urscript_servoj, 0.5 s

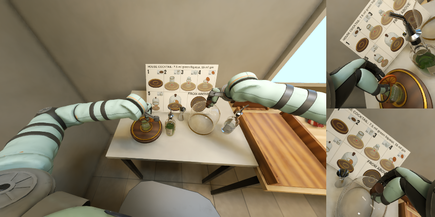R joints 80 58 -70 109 79 -77 98, 534 -115 182, -1 17 -98, 100 4 0, 21, tips 13 21 104, 18 55 105, 3 54 105. L joints 52 57 -52 131 74 -115 117, 437 173 123, 1 2 -100, -100 -9 -1, 21, tips 12 -22 105, 17 -56 105, 3 -56 105. Torso joints 279. Base. Head 13 43. Camera 120 18 565, 65 16 -74, 22 -98 -2
servoj([1.3910, 1.0182, -1.2163, 1.9103, 1.3716, -1.3492, 1.7128]) # right
rq_move(189) # right
set_thumb([0.013, 0.021, 0.104]) # right
set_index([0.018, 0.055, 0.105]) # right
set_middle([0.003, 0.054, 0.105]) # right
servoj([0.9098, 0.9905, -0.9005, 2.2871, 1.2915, -2.0121, 2.0448]) # left
rq_move(188) # left
set_thumb([0.012, -0.022, 0.105]) # left
set_index([0.017, -0.056, 0.105]) # left
set_middle([0.003, -0.056, 0.105]) # left
set_torso([0.279])
set_base([0.000, 0.000, 0.0000])
set_head([0.2183, 0.7509])

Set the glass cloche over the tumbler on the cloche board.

servoj([1.3912, 1.0188, -1.2162, 1.9117, 1.3715, -1.3499, 1.7144]) # right
rq_move(236) # right
set_thumb([0.015, 0.039, 0.099]) # right
set_index([0.018, 0.044, 0.102]) # right
set_middle([0.004, 0.049, 0.103]) # right
servoj([0.7713, 1.2786, -0.6234, 2.3201, 1.3911, -1.6590, 1.7778]) # left
rq_move(187) # left
set_base([0.000, 0.000, -0.0001])
set_head([0.2170, 0.7503])
